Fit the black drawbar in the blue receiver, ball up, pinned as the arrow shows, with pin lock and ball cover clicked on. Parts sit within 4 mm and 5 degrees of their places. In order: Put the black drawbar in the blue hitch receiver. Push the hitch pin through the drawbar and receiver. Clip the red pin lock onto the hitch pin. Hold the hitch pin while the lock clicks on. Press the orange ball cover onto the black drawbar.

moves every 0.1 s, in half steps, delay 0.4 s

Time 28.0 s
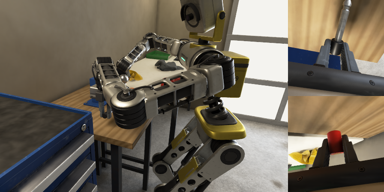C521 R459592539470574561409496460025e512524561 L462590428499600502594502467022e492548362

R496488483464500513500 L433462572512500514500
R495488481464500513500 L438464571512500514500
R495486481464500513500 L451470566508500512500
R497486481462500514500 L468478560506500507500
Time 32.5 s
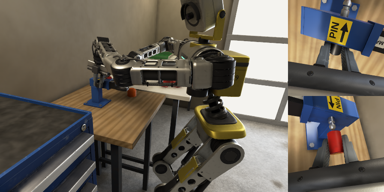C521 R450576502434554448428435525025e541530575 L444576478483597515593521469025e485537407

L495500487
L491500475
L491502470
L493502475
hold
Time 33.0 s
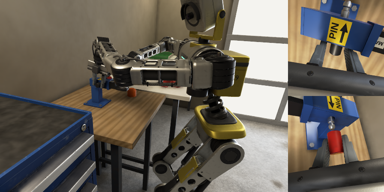C521 R450576502434554448428435525025e541530575 L444576478483597515593521468036e485537406

hold
L500498500
L498498499500500500464
hold
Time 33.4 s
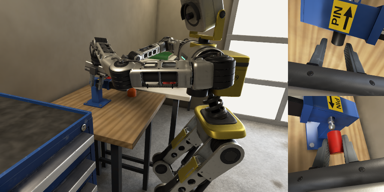C521 R450576502434554448428435525025e541530575 L442576473483597515593521469036e484538402

L500500500
hold
R500500496 L502500501
R498502490 L502500505
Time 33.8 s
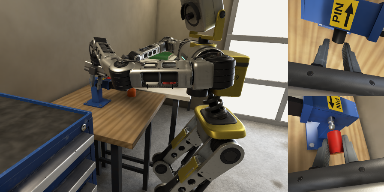C521 R450576502434554448428435525025e541530575 L442576472483597515593521468000e484538402

R495502485 L501500507
R494500484
R494498484 L503500508
R493498480 L505500513
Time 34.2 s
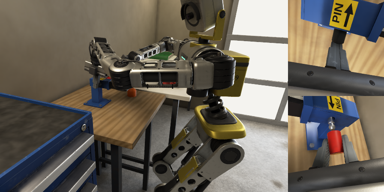C521 R450576501434554448428435525025e540530575 L442576473483597515593521469000e485538402

R494500478 L508500518
R493500480 L510498524
R494500482 L514498530
R493498475498498499500e475494492 L516498535e503500514
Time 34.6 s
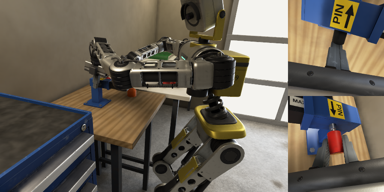C521 R449576497434554448428435525025e536530574 L442576473483598514593521469000e485538403

R493498471 L517498537e502498516
Le501496513
hold
hold
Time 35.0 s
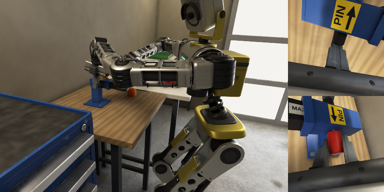C521 R448576495433555449428436526025e534530573 L441576473481598511593521470000e485537405

hold
R494500482 L514498528
R498500490 L509500519
R501500498 L505500509
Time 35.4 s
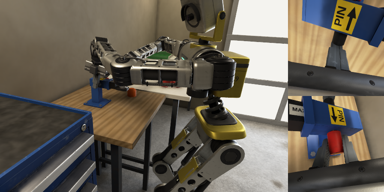C521 R448576495434555450427436526025e533529573 L441576473481598509593521470000e485536405

R503498503 L500500500
R504498506
hold
hold
hold
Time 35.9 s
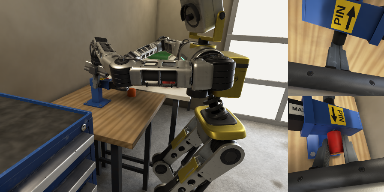C521 R448576495434555448427436525025e534530573 L441576473482598513593521469000e484537403

hold
hold
hold
hold
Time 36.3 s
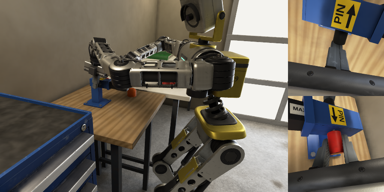C521 R448576495434554448427436525025e534530573 L441576473483597515593521468000e484537403

R502500501
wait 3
R500500500
hold
hold
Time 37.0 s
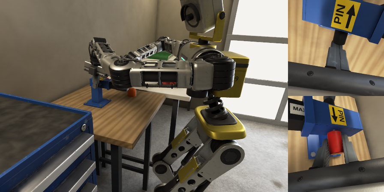C521 R448576495434554448427436525025e534530573 L441576473483597515593521469000e484537403

hold
R500500500500500500519
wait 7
R503498503 L502494501
R516488513 L505476498
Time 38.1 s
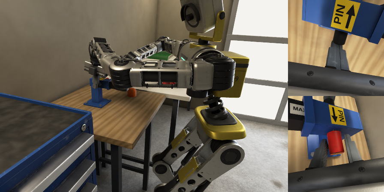C521 R448576495434554448427436525044e534530573 L441576473483597515593521468000e484537403

R530478526500500500540 L501454492500500500540
R543478533500500500540 L483434478500500500540
R544486534503498497536 L461428464500500500540
R535496525511496489500 L442436458500500500511
R525506517518494482500 L433452457
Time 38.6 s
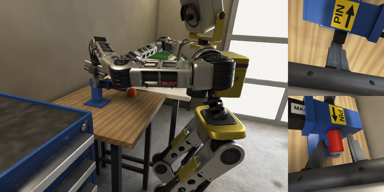C521 R450575497434554448427436525044e539530575 L442573473483597515592521468000e484535402

R525514517524492478500 L445470466
R530516521528490475500 L464480478
R536518524528490475500 L482490490
R537520526528490475500
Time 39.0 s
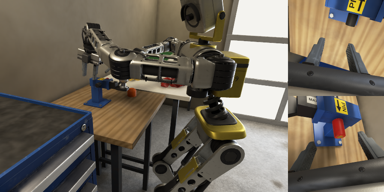C521 R459572503438560450424438520086e548530577 L433559465483597515592521468045e484526403

R537522526529490473500
R537520526527490472500
R539518527526492474500
R540518530528492475500 L500500500
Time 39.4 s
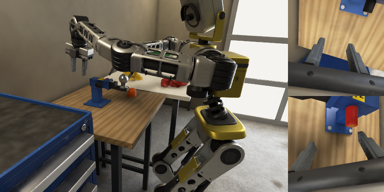C521 R466576508454579460413451504086e546529576 L426555461483597515592521468045e485523405

R538518529529490473500
R536518528529490473500
R537516526528492475500
R535514525524492478500e479486493
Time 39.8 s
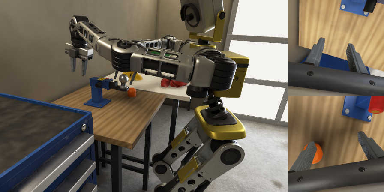C521 R474580513473593474405470489086e542528575 L426555461483597515592521468045e485523405

R526510520518494484500
R516506513511496489500
R508504506507498494500
R502502501
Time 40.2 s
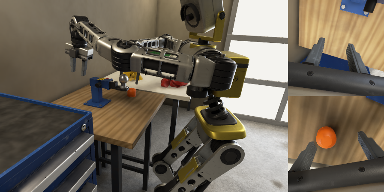C521 R482584519493599493403492479086e536525574 L426555461483597515592521468045e485523405

hold
hold
R500518500
R500538500
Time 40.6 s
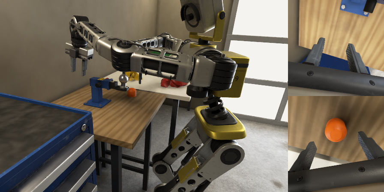C521 R485585522500600500403500476086e535524573 L426555461483597515592521468045e485523405

R500554500
R500560500
R500554500
R500544500497500501500
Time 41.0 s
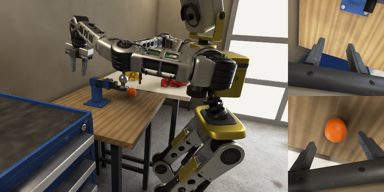C521 R485587522500600500403500476086e534525573 L426555461483597515592521468045e485523405

R500530500
R500518500
hold
hold
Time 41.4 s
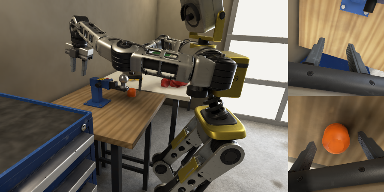C521 R485599522500600500403500476086e533528573 L426555461483597515592521468045e485523405

R500500500500500500460
R500500500500500500460
R500500500500500500460
R500500500500500500490
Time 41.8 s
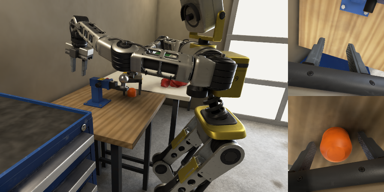C521 R485602521500600499403500476086e532529573 L426555461483597515592521468045e485523405

R500498500500500500490
R500484500500500500490
R500470500
R500456500
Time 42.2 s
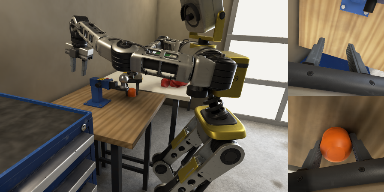C521 R485602522500600499403500476054e532529573 L426555461483597515592521468045e485523405

R500450500
R500456500
R500470500e501488498
R500486500
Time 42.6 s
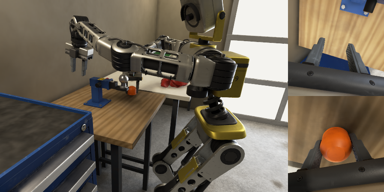C521 R485597521500600499403500476054e534528573 L426555461483597515592521468045e485523405

R500496500
hold
R500500500
R499496497
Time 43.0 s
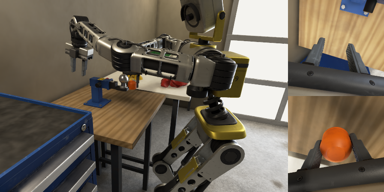C521 R485590522500600499403499476054e535526573 L426555461483597515592521468045e485523405

R498480488500496500500
R496460474500492500500
R492438458502488501500
R490422446502484501500
R489414437501482498500e450452470
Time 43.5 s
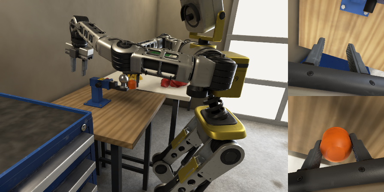C521 R485588521500600499403500475054e534525573 L426555461483597515592521468045e485523405

R489412433499482497500e447444461
R488414430500482500500
R489420424500482500500
R485432416500482500500
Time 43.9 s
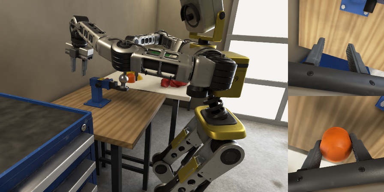C521 R483573510500600500407500464054e525518568 L426555461483597515592521468045e485523405

R484446409500484500500
R485470411500484500500
R487492421498486499500e457476437
R490514446498492499500
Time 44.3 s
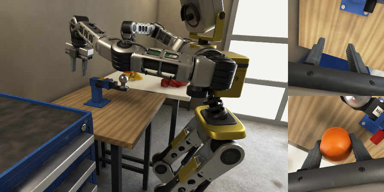C521 R480556494500600500412500452054e513506557 L426555461483597515592521468045e485523405

R494526472
R498522490
R501508498499500502500
hold
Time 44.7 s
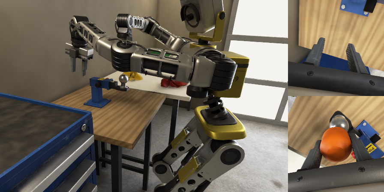C521 R477553477501600500417501444054e503501544 L426555461483597515592521468045e485523405

hold
R499512502
R499526502
R501540503498500499500
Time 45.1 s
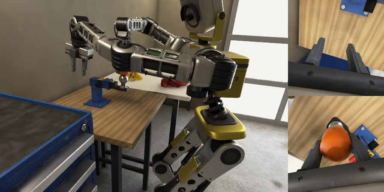C521 R477555476500600500417500444054e502502543 L426555461483597515592521468045e485523405

R500546500
R500542500
R500534500
R500526500
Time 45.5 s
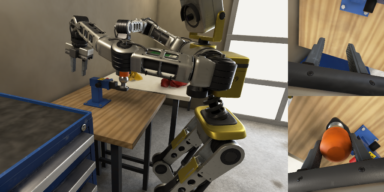C521 R477560476500600500417500444054e502504544 L426555461483597515592521468045e485523405

R500522500
R500522500
R500526500
R499528502
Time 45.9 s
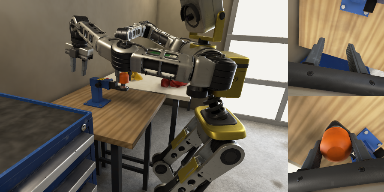C521 R477568476500600499417500444054e500508545 L426555461483597515592521468045e485523405

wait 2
R499518502
R499510502
R499500502
R499494502
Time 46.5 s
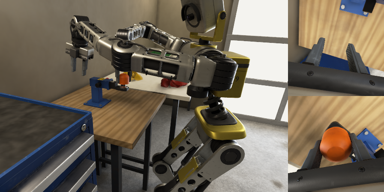C521 R477568476499600499417499444054e500508545 L426555461483597515592521468045e485523405

R499492502
hold
hold
R500500500500500500500
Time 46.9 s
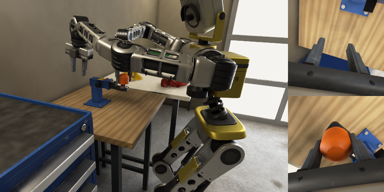C521 R477568476500600499417500444054e500508545 L426555461483597515592521468045e485523405

hold
hold
hold
R500500500500500500520
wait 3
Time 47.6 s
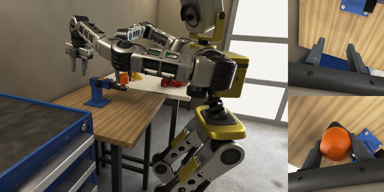C521 R477568476500600499417500444054e500508545 L426555461483597515592521468045e485523405

R502492501
R501472503
R499446502
R499420502
R500404500
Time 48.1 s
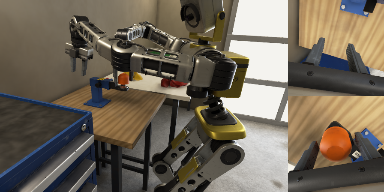C521 R477568476500600499417500444074e500508545 L426555461483597515592521468045e485523405

R500402500
R500412500e512460486
R500436500
R500460500
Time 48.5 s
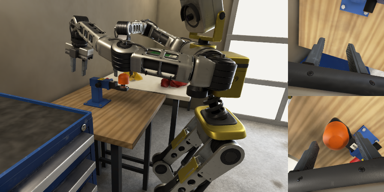C521 R477554477500600499417499444074e503502544 L426555461483597515592521468045e485523405

hold
R500496500
hold
hold
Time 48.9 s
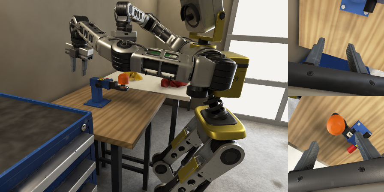C521 R477538477500600499417500444074e505496542 L426555461483597515592521468045e485523405

hold
hold
R498500499
hold
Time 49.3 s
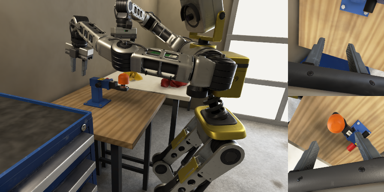C521 R477537477500600499417500444074e505496542 L426555461483597515592521468045e485523405

hold
hold
hold
hold
